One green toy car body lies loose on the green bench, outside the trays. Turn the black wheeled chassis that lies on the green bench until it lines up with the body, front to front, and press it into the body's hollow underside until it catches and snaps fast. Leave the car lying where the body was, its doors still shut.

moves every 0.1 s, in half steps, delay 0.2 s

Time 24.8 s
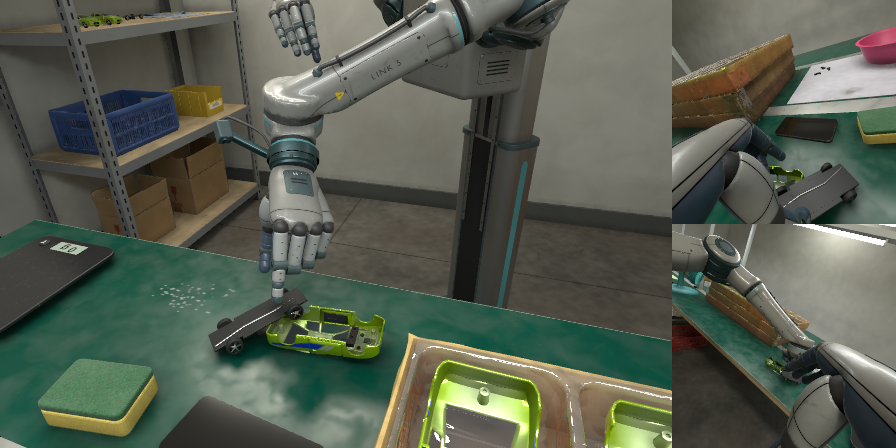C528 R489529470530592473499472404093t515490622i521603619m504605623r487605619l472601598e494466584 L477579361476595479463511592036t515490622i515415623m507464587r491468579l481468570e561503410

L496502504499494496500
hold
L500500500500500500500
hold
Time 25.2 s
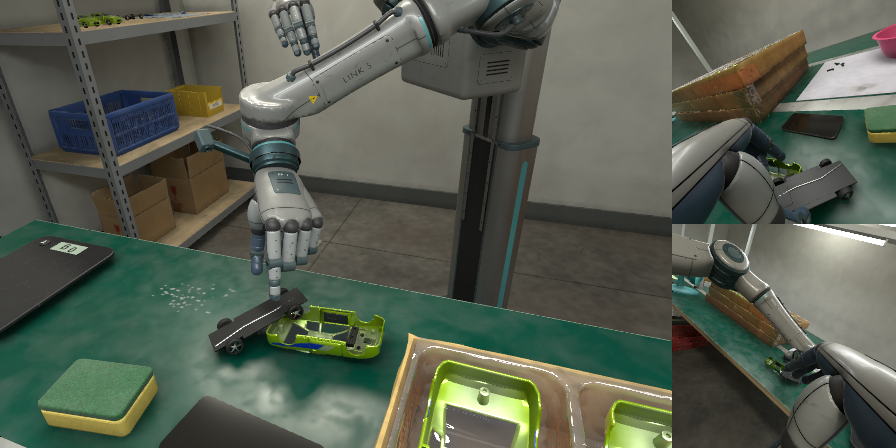C528 R489529470530592473499472404093t515490622i521603619m504605623r487605619l472601598e494466584 L476581363481595476455514588036t515490622i515415623m507464587r491468579l481468570e551504414

hold
L499506499
L500514497
L499524496
L497530494501498501500
L499530496
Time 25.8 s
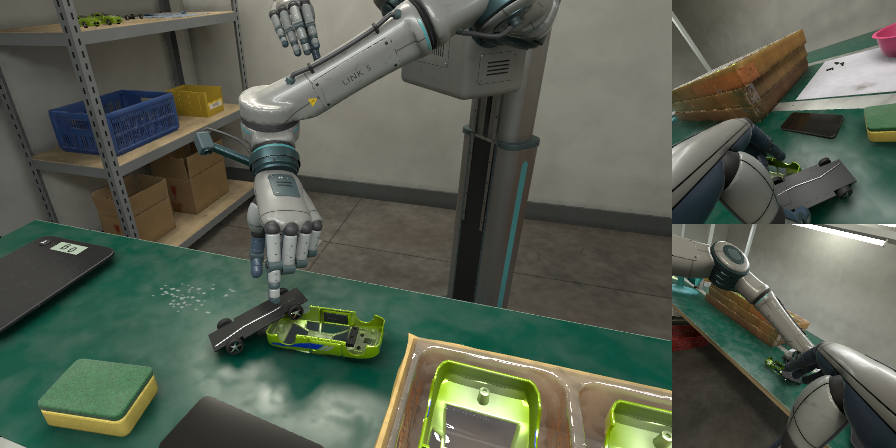C528 R489529470530592473499472404093t515490622i521603619m504605623r487605619l472601598e494466584 L476582363481595476455514588036t515490622i515415623m507464587r491468579l481468570e551504414

L501528496
L500522497
L500516497
L500510497
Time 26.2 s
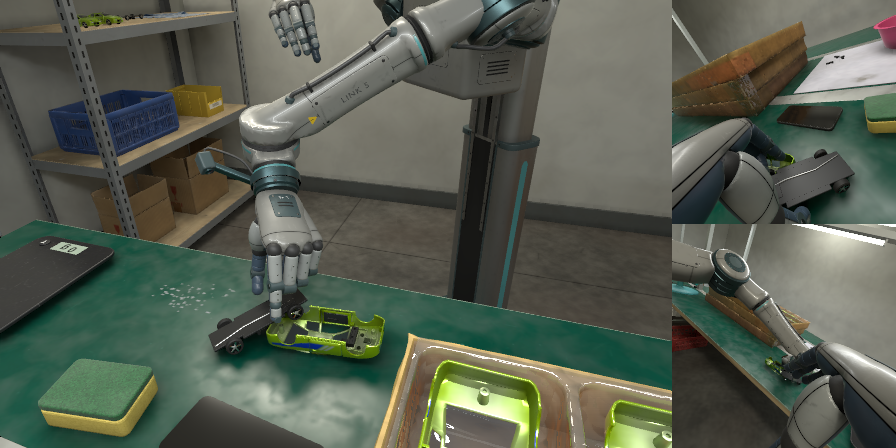C528 R489529470530592473499472404093t515490622i521603619m504605623r487605619l472601598e494466584 L476588362481595476454513588036t515490622i515415623m507464587r491468579l481468570e549508414

L500508500
L500504500
hold
hold
